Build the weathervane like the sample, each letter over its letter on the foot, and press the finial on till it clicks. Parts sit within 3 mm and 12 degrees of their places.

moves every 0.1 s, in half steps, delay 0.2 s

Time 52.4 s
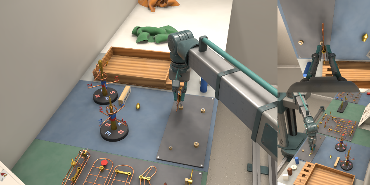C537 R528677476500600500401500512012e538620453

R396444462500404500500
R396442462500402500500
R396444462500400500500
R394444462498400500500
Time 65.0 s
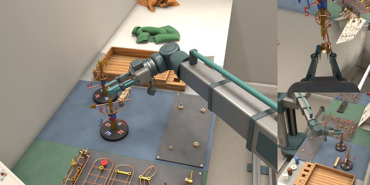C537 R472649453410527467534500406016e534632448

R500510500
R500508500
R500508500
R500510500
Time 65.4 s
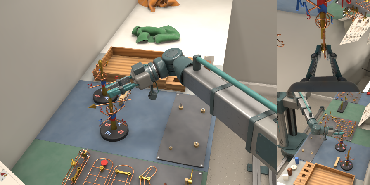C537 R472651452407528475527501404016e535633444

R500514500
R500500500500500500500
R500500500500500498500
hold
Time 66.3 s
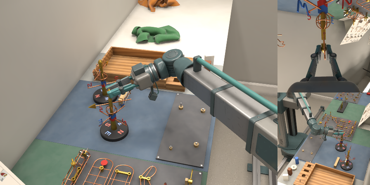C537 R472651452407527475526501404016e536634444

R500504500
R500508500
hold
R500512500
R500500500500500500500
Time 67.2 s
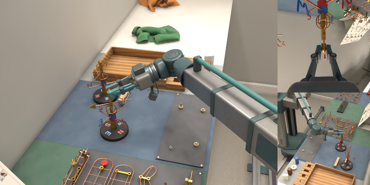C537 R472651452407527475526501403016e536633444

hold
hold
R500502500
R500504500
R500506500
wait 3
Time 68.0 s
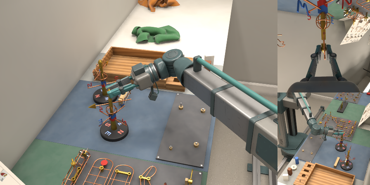C537 R472651452407527475526501403016e536634444

hold
R500506502
R500506500
R500506498
hold
R498506498
R498506500
hold
R496506500
R496506502
R498506504
hold
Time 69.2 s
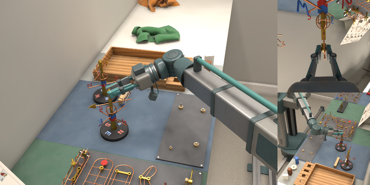C537 R472651452407527475526501403016e535634444

R500506502500500498500
R500506502
R502506502
hold
R504506500
R504506498
hold
R502506498
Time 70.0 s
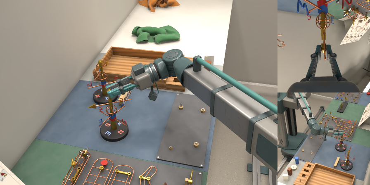C537 R472651452407527475526500404016e536634444

R500506496
R498506496
R496506494
R494506496
hold
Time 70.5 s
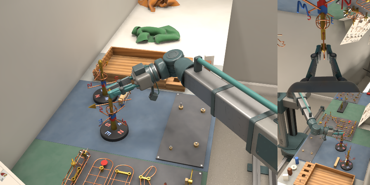C537 R472651452407527475526501403016e536634444

R492506500
R492506502
R492506504
R498502500
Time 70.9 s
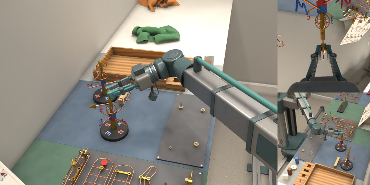C537 R471652452407528475526501403016e535634444

R500502498
R500504498
R500506498
R500506500
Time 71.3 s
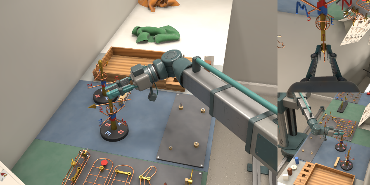C537 R471652452407528475526500403016e535634444

R500506500
R500508500
R500508500
R500508500
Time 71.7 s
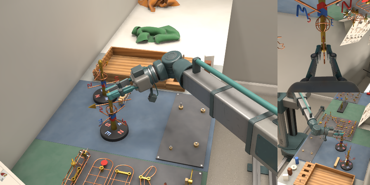C537 R471653452407528475526500404016e535635444

R500510500
hold
hold
R498510500500500498500
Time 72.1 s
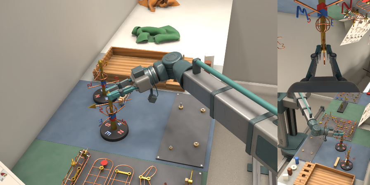C537 R471653452407527475526501403016e535636444

R498508500
R498506500500500500500
hold
R498502502
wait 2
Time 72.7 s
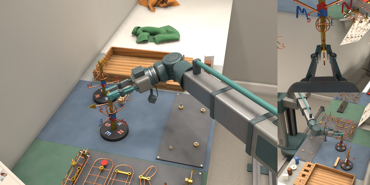C537 R471653452407526475526501403016e535636444

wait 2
R500504500
R500508500
R500510500
R500514500
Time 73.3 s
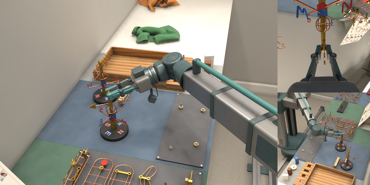C537 R471653452407526475526501403016e535636444

R500516500
R500518500
R498520500
hold
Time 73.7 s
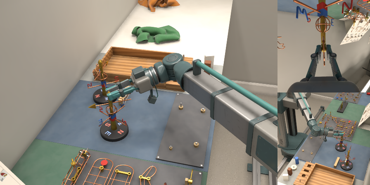C537 R471653452406524475526501403016e535637444

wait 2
R500512500
R500506500
R500502500
R500498500
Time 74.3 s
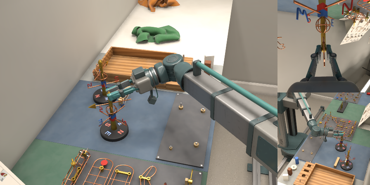C537 R471654452406524475526501403016e535637444

hold
hold
hold
hold
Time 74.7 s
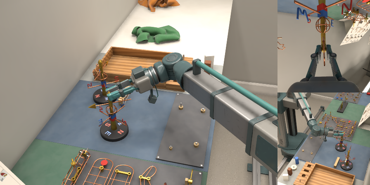C537 R471654452407526475526501403016e535636444

R500498500500500500510
hold
hold
hold
R500500500
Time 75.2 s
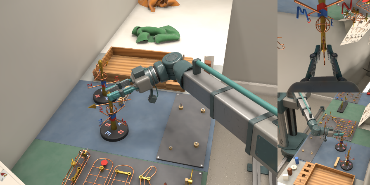C537 R471653452407526475526501403026e535636444

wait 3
R500488500
R502474500
R508454500
R518442505500500500534
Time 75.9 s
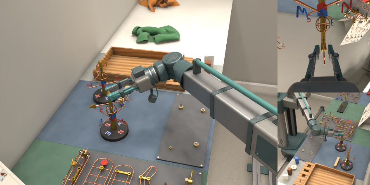C537 R471652452407526475526501403026e535634444

R538432510
R553434513
R551446513
R538462508
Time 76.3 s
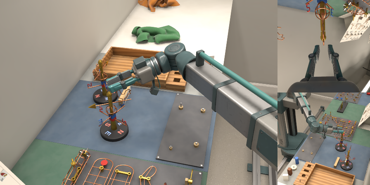C537 R476642453407527475526501403028e540625445

R520480505
R508492502
hold
hold
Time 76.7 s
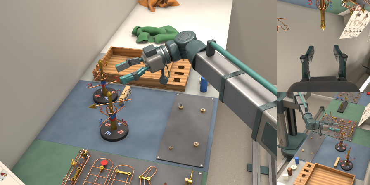C537 R482635455407527475526501403060e545620446

hold
hold
hold
hold
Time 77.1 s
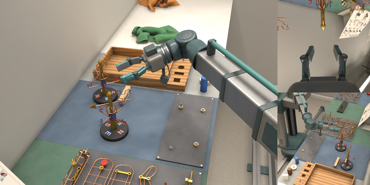C537 R482635455407526475526501403060e545620446

hold
hold
hold
hold
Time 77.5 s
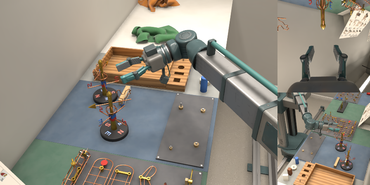C537 R482635455407526475526501403060e545620446

done
